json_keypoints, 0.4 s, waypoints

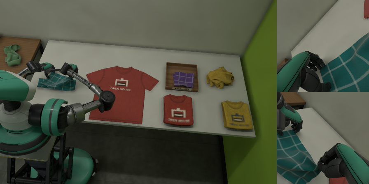R 507 -109 912, 0 1 -100, 98 18 0, 0, tips 15 44 124, 22 53 126, 4 49 125, -13 47 121, -28 49 109. L 567 77 826, 1 0 -100, -97 26 -1, 46, tips 15 -16 125, 21 -77 125, 4 -77 125, -13 -78 121, -27 -80 109. Base. Camera -512 -664 2262, 57 4 -82, 10 -99 2
{"right": {"points": [507.0, -109.2, 1032.2, 497.1, -110.4, 912.2, 516.7, -106.8, 912.2], "thumb": [15.3, 44.2, 123.6], "index": [22.0, 52.8, 125.9], "middle": [4.2, 49.2, 125.2], "ring": [-12.9, 47.5, 121.1], "little": [-28.0, 49.3, 109.1]}, "left": {"points": [565.3, 77.8, 946.1, 534.9, 85.9, 825.8, 598.3, 68.8, 826.5], "thumb": [15.0, -16.4, 124.5], "index": [20.6, -77.1, 125.3], "middle": [3.7, -77.1, 125.2], "ring": [-12.7, -77.8, 121.5], "little": [-27.2, -80.1, 109.3]}, "base": [0.0, 0.0, 0.000]}

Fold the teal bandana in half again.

{"right": {"points": [507.0, -109.3, 1032.1, 497.1, -110.4, 912.1, 516.8, -106.8, 912.1], "thumb": [20.3, 80.1, 101.9], "index": [18.6, 29.5, 113.8], "middle": [5.1, 37.5, 118.3], "ring": [-12.9, 47.4, 121.1], "little": [-27.9, 49.9, 109.1]}, "left": {"points": [564.6, 77.8, 934.5, 534.2, 85.9, 814.1, 597.7, 68.7, 814.9], "thumb": [14.9, -15.6, 123.7], "index": [20.6, -76.9, 125.2], "middle": [3.7, -77.7, 125.7], "ring": [-12.6, -77.9, 121.4], "little": [-27.2, -80.3, 109.2]}}
